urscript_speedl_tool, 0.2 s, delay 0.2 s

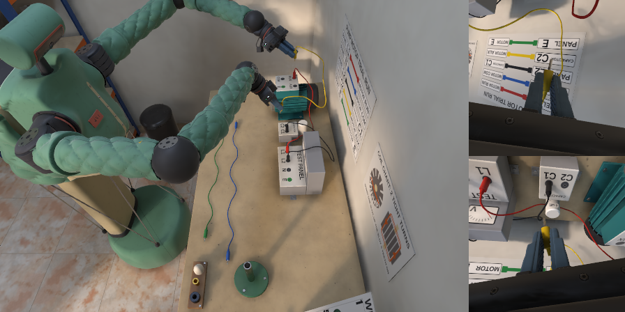R 72 837 906, 56 83 -1, -22 16 96, 11. L 147 721 1086, 71 44 -55, 62 -1 79, 12. Base. Camera 1842, -10 78 62, 99 13 0

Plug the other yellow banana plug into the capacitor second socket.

speedl(in_tool([0.093, 0.053, 0.161, -0.02, -0.29, 0.35]), a=5) # right
rq_move(254) # right
speedl(in_tool([0.130, -0.007, 0.073, 0.00, 0.00, 0.00]), a=5) # left
rq_move(254) # left
set_base([0.000, 0.000, 0.00])
